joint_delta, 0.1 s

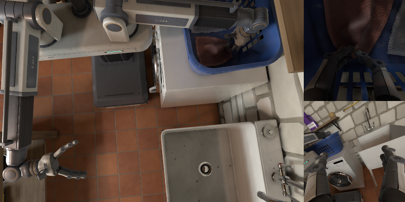R joints 11 78 183 82 -105 8, 606 -44 1062, -9 99 -7, 92 5 -38, 126, tips 0 -75 146, 12 74 147, -12 74 147. L joints 82 84 134 1 -90 -82, 125 695 911, 0 -9 -100, -100 0 0, 0, tips 0 8 146, 12 -8 147, -12 -8 145. Torso joints 700. Camera 512 273 1866, -14 0 -99, 9 100 -1

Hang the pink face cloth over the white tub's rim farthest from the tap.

L492537454498497509500t500476487i500521489m500515493
